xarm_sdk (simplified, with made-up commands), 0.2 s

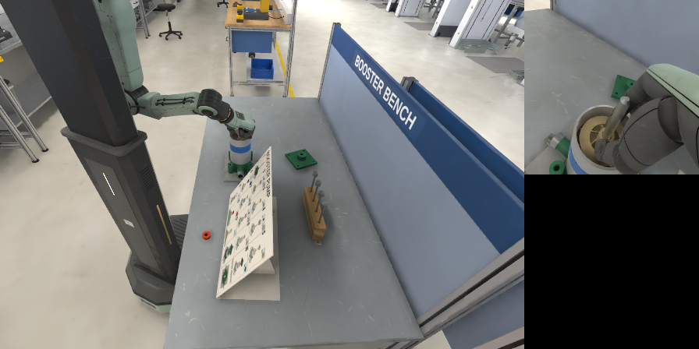R 236 -312 184, 23 20 -95, 68 -74 1, 6, tips 23 38 147, 21 75 148, 8 52 85, -14 48 75. Base. Camera -569 -734 808, 68 26 -68, 40 -92 4
arm.set_servo_cartesian([235.8, -312.5, 184.3, 179.5, -18.0, 42.6])
arm.set_gripper_position(44)
arm.move_thumb(22.5, 38.3, 146.7)
arm.move_index(21.4, 74.7, 147.9)
arm.move_middle(8.3, 51.9, 84.7)
arm.move_ring(-13.5, 48.4, 74.9)
base.move(0.0, 0.0, 0.0)

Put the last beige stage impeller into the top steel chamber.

arm.set_servo_cartesian([233.6, -313.1, 204.2, 179.8, -18.1, 42.6])
arm.set_gripper_position(195)
arm.move_thumb(19.5, 23.3, 148.7)
arm.move_index(19.4, 88.7, 149.9)
arm.move_middle(8.3, 51.6, 88.3)
arm.move_ring(-13.5, 48.4, 79.9)
